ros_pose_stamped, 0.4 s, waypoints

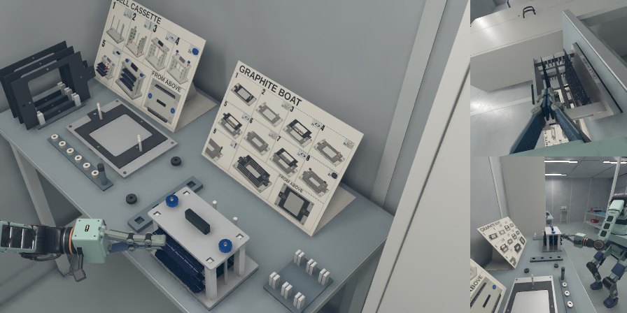R 669 8 121, 55 -84 0, 0 0 -100, 0. Base. Camera 146 -544 1135, 59 39 -70, 56 -83 1
pose: {position: {x: 0.6690, y: 0.0079, z: 0.1213}, orientation: {x: -0.201, y: 0.677, z: -0.679, w: 0.202}}
gripper: {position: 0.0000}
base: {forward: 0.0000, left: 0.0000, turn_left: 0.000}

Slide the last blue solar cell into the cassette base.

pose: {position: {x: 0.6716, y: 0.0074, z: 0.1205}, orientation: {x: -0.206, y: 0.678, z: -0.675, w: 0.205}}
gripper: {position: 0.0150}
